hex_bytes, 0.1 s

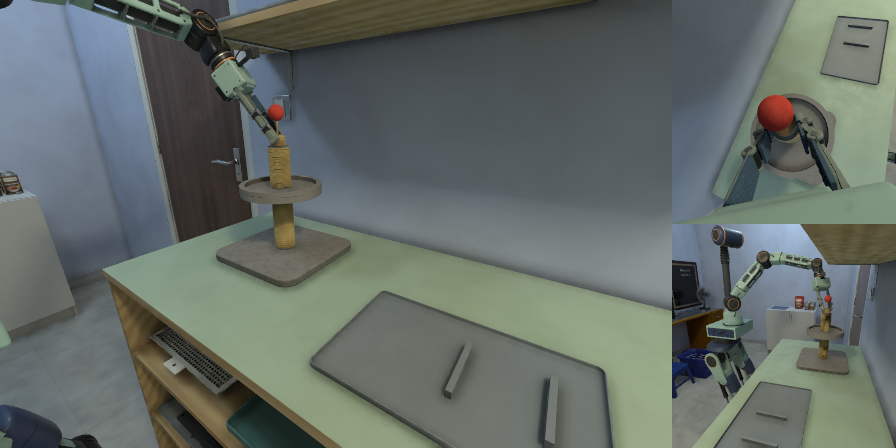R -161 53 817, 56 83 -5, -7 -1 -100, 38. Base. Camera 1232, 0 35 94, 100 1 0

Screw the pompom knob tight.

8008008007F2808826A06800800800
